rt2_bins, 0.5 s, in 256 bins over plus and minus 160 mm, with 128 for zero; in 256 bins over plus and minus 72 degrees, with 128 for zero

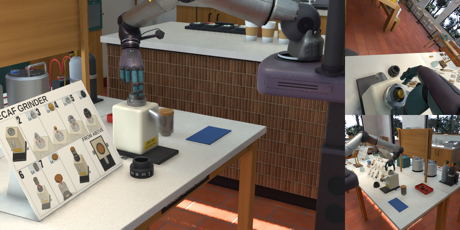R 566 75 219, 0 -1 -100, -51 86 -1, 69, tips 15 5 125, 24 89 126, 6 89 125, -10 40 64, -21 39 58. Base. Camera -216 1616 675, 37 -88 -30, -92 -39 1

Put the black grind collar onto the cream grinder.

0 84 203 143 128 128 86 4 128 125 128 128 131 128 128 131 128 128 127 129 128 128 128 128 128 128
